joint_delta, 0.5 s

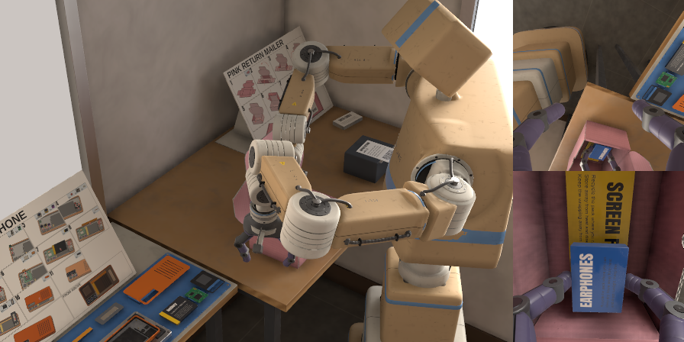R joints 92 5 -115 93 -65 0 24, 355 -106 862, 0 -1 -100, -90 44 0, 49, tips 0 -33 146, 0 32 146. L joints 102 37 -91 109 -83 13 -19, 374 206 1019, -1 -17 -98, 100 -4 0, 72, tips 0 44 146, 0 -44 146. Torso joints 548. Base. Camera 227 1471 2135, 11 -82 -57, -99 -13 0

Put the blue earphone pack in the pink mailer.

R467492483471521478481485t500511498i500484496 L500500500500500500500499t500500500i500500500 B500500500
